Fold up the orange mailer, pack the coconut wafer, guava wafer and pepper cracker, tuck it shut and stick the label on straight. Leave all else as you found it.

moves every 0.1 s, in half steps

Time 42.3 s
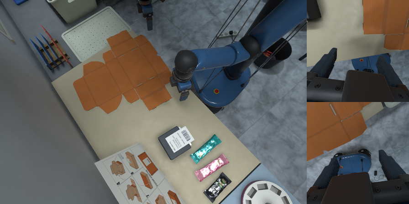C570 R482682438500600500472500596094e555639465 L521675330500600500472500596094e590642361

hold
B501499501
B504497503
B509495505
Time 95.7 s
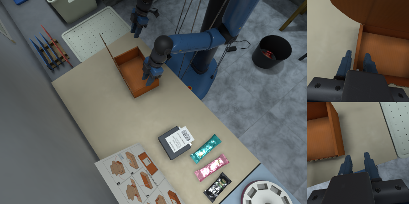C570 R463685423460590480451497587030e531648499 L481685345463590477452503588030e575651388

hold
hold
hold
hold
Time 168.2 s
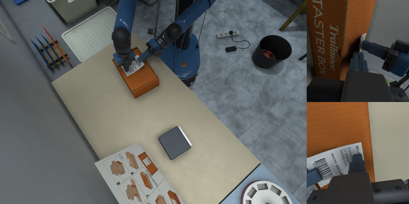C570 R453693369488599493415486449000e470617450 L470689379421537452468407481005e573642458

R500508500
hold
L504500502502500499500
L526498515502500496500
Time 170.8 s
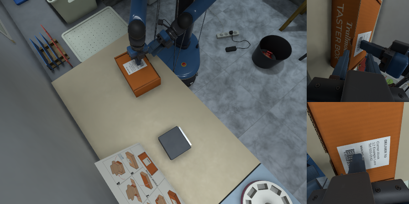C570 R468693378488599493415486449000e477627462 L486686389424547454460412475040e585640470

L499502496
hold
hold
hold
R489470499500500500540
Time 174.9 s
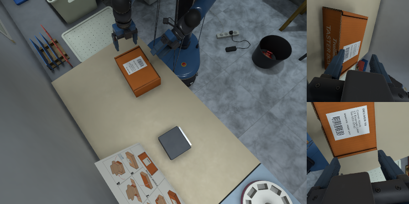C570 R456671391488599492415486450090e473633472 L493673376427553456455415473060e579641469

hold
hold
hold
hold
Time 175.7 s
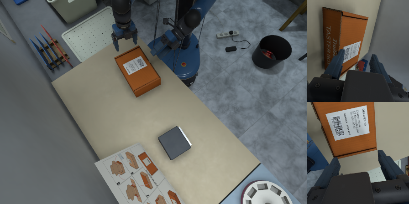C570 R456672391488599493414486450090e473633472 L493673376427553456455415472060e579641469

hold
hold
hold
hold
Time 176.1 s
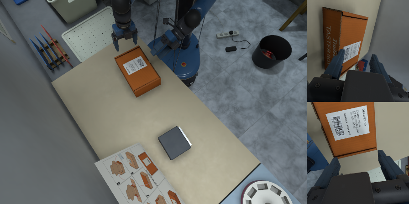C570 R456671391488599493414486450090e473633472 L493673376427553456455415472060e579641469

hold
hold
hold
hold
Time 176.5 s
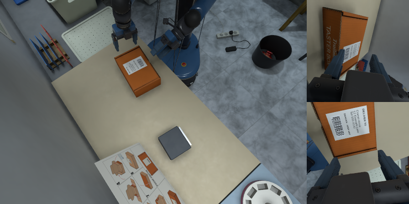C570 R456672391488599493414486450090e473633472 L493673376427553456455415472060e579641469

done
